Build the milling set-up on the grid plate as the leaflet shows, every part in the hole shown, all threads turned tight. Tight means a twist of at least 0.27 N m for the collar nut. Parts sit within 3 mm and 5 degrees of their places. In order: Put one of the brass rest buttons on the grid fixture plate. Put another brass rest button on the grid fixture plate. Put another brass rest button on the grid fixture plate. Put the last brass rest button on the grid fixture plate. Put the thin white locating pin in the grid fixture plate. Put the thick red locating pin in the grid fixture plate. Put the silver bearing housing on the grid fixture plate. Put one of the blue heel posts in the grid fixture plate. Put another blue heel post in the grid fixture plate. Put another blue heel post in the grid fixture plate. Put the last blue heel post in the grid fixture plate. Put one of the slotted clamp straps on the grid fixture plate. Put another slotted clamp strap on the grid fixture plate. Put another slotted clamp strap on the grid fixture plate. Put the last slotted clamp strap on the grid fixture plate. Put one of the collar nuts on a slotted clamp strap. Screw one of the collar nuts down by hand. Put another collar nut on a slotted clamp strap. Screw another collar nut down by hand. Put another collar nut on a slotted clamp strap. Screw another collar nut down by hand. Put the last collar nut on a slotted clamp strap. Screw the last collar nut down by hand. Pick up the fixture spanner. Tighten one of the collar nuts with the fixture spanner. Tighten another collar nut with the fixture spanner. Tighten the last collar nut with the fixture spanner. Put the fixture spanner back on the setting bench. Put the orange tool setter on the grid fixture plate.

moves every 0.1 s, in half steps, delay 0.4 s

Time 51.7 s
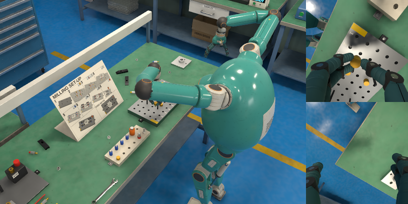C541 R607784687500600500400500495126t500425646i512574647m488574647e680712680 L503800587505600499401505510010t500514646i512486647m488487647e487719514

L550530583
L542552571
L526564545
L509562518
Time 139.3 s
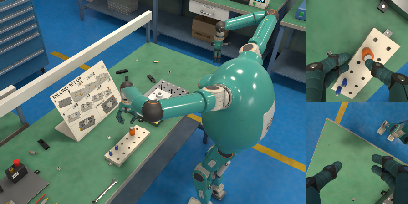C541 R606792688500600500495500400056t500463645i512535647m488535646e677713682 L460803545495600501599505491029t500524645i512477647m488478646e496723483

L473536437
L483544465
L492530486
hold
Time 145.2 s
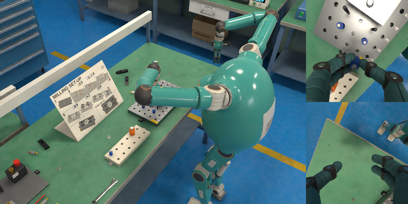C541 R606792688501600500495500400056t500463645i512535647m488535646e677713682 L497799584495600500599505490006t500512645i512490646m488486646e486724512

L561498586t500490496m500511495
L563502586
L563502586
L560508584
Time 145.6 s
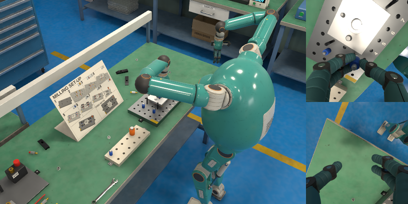C541 R606792688501600500495500400056t500463645i512535647m488535646e677713682 L511799604495600500599505491006t500512645i512490646m488486646e487726535

L554532576
L546556564
L528566540
L511560517
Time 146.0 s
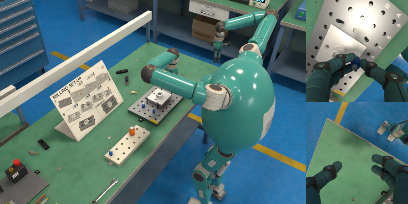C541 R606792688501600500495500400056t500463645i512535647m488535646e677713682 L525799623495600500599505491006t500512645i512490646m488487646e494728557

L503536503
hold
L499500498
hold
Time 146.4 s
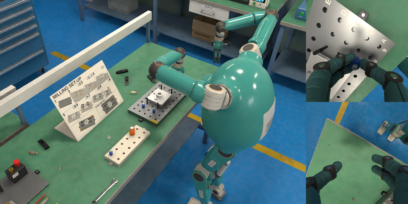C541 R606792688501600500495500400056t500463645i512535647m488535646e677713682 L535810637495600500599505491006t500512645i512490646m488487646e503735572

hold
hold
L500500500
L502504501
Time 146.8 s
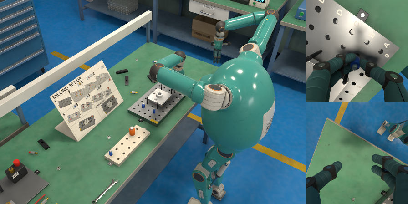C541 R606792688501600500495500400056t500463645i512535647m488535646e677713682 L535814637495600500599505491006t500512645i512490646m488487646e504738572

L502506501
L500506500
L500506500
L500506500
L500506500
L502504499
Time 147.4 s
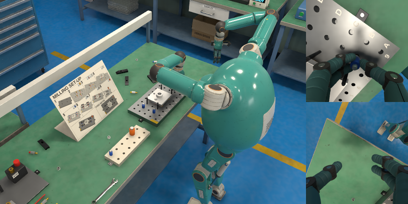C541 R606792688501600500495500400056t500463645i512535647m488535646e677713682 L535815637495600500599505491006t500512645i512490646m488487646e504739573

L502504499
L500506500
L500508500
L500508500
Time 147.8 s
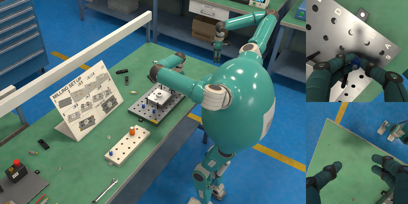C541 R606792688501600500495500400056t500463645i512535647m488535646e677713682 L535816637495600500599505491006t500512645i512490646m488487646e504739573

L500506500
L500506500
L500506500
L498506501
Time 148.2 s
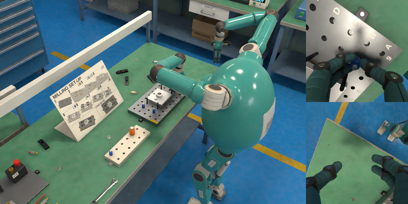C541 R606792688501600500495500400056t500463645i512535647m488535646e677713682 L536818637495600500599505490006t500512645i512490646m488487646e504740573

L498504501
L500504500
hold
L500504500
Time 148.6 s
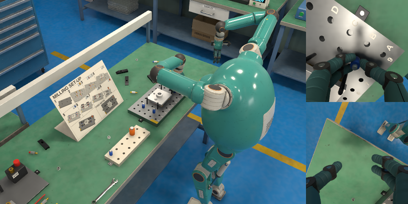C541 R606792688501600500495500400056t500463645i512535647m488535646e677713682 L536819637495600500599505490006t500512645i512490646m488487646e504741573

L500506500
L500500500i500506498
hold
hold
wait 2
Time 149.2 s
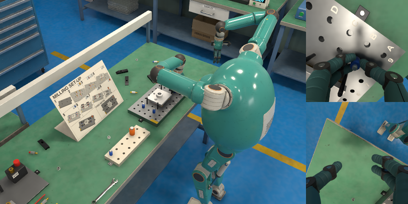C541 R606792688501600500495500400056t500463645i512535647m488535646e677713682 L536820637495600500599505491006t500512645i512490646m488487645e504741573

hold
Lm500510496
L498500501t500495498i500503499m500505498
Lt500501500i500499500m500499500
Lt500502500i500498500m500498500
L500500500t500503500i500497500m500497500
Lt500503500i500496500m500497500
Lt500509500i500489500m500492500
hold
Lm500496500
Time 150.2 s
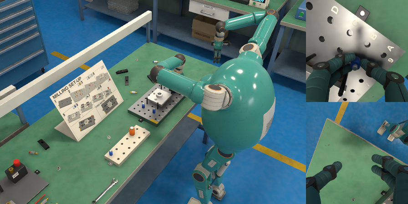C541 R606792688501600500495500400056t500463645i512535647m488535646e677713682 L535820637495600500599505491010t500514645i512489646m488485646e504741573

Lt500502500m500499501
Li500499501
hold
hold
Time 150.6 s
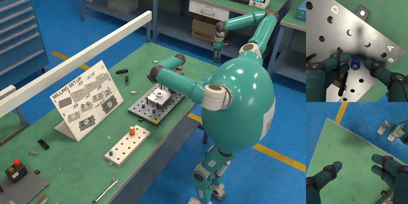C541 R606792688501600500495500400056t500463645i512535647m488535646e677713682 L536820637495600500599505491027t500522645i512479646m488478646e504741573

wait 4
L500502500
hold
hold
L500494500
L500470500
L497444497500498500500
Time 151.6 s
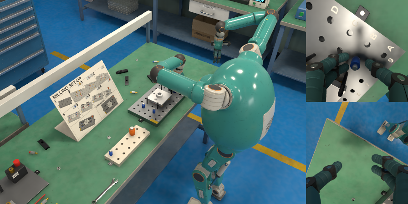C541 R606792688501600500495500400056t500463645i512535647m488535646e677713682 L536820637495600500599505491029t500524645i512477647m488478647e504741573

L489430483
L475432464500496500500
L458456442500492500500
L446482422498490501500
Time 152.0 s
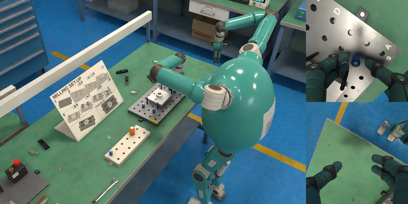C541 R606792688501600500495500400056t500463645i512535647m488535646e677713682 L535815637495600501599505491029t500524645i512477647m488478647e504740573

L440496416498490501500
L438500416500490500500
L440500416499490498500
L440500416498490499500
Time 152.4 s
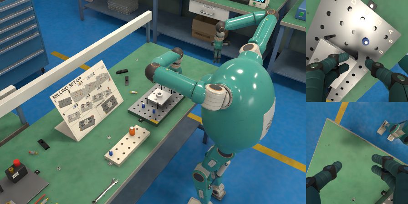C541 R606792688501600500495500400056t500463645i512535647m488535646e677713682 L528804627495600501600505495029t500524645i512477647m488478647e498731564

L440500416498490501500
L440500416500490500500
L440500416500490500500e494486404
L440502416498490501500e502484408
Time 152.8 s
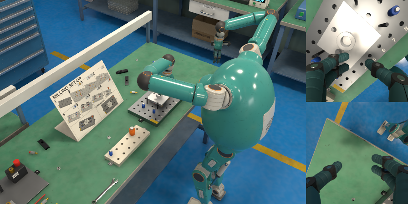C541 R606792688500600500495500400056t500463645i512535647m488535646e677713682 L515803608495600500600505503029t500524645i512477647m488478647e489730543

L438500416498490501500e508488408
L438500416500490500500e513490409
L440502416499490498500e518490413
L440500416498492499500e522490420
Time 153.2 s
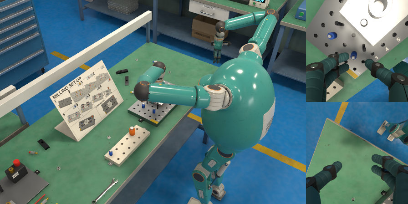C541 R606792688500600500495500400056t500463645i512535647m488535646e677713682 L501803589495600500599505511029t500524645i512477647m488478647e486728521

L440496416498490501500e527486423
L440502416500490500500e528490431
L438502416500490500500e529490435
L440500416500490500500e530490445
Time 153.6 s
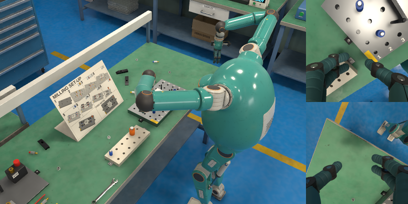C541 R606792688500600500495500400056t500463645i512535647m488535646e677713682 L487803571496600499598505518029t500524645i512477647m488478647e488725501

L440498418500490500500
L440498418501490502500
L440502416498490501500
L438500416498490501500
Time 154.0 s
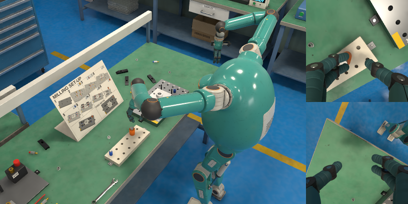C541 R606792688501600500495500400056t500463645i512535647m488535646e677713682 L473804552496600499597504526029t500524645i512477647m488478647e495723485

L440500416500490500500
L440502416500490500500
L440510418500490500500
L444522425501492502500
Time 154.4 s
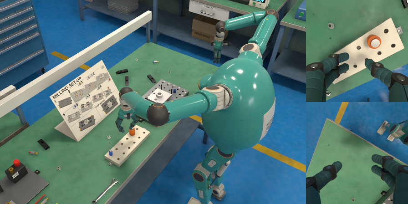C541 R606792688501600500495500400056t500463645i512535647m488535646e677713682 L460803533496600498594505533029t500524645i512477647m488478647e501721475

L459536445499494502500
L476544469498496501500
L490530488
hold
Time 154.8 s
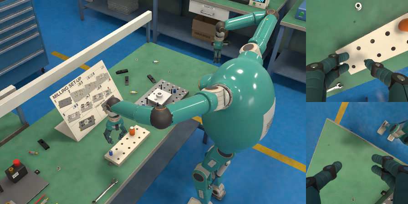C541 R606792688501600500495500400056t500463645i512535647m488535646e677713682 L446805514496600498592504540029t500524645i512477647m488478647e504721471

hold
hold
hold
L498510501500502500500
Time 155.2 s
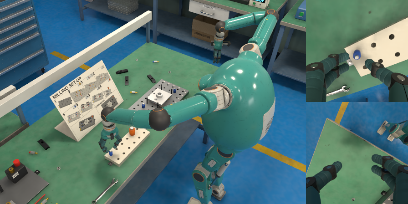C541 R606792688501600500495500400056t500463645i512535647m488535646e677713682 L442812508496600498591505542029t500524645i512477647m488478647e503725472

L499522502502504501500
L499528502
L498528501500502500500e494504508
L500528500
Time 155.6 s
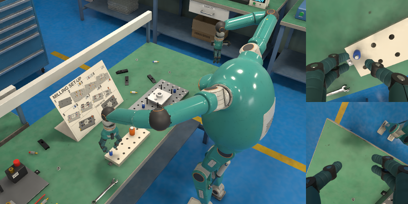C541 R606792688501600500495500400056t500463645i512535647m488535646e677713682 L442812508496600498591505542029t500524645i512477647m488478647e503725472

L500524500
L500516500
hold
hold
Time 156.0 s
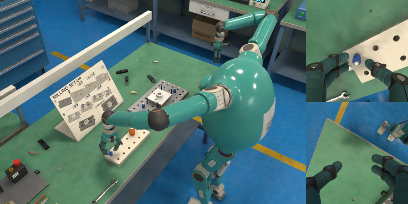C541 R606792688501600500495500400056t500463645i512535647m488535646e677713682 L441818508495600498592505540029t500524645i512477647m488478647e501726473

Lt500496500i500505500m500504500
Lt500495500i500506500m500505500
Li500506500m500505500
Lt500495500i500506500m500505500
Lt500495500i500506500m500505500
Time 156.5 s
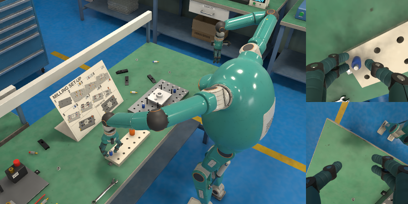C541 R606792688501600500495500400056t500463645i512535647m488535646e677713682 L441821509495600498592505540029t500524645i512477647m488478647e500727474

Li500506500m500505500
Lt500495500i500506500m500505500
Lt500501500i500506500m500506500
Lt500498499i500503499m500502499
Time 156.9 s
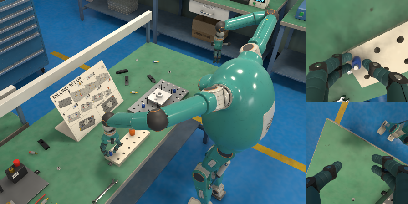C541 R606792688501600500495500400056t500463645i512535647m488535646e677713682 L441821508495600498592505540018t500518645i512484647m488483647e500727474

Lt500493497i500505497m500505497
Lt500487495i500507496m500507496
Lt500486494i500509496m500509496
hold
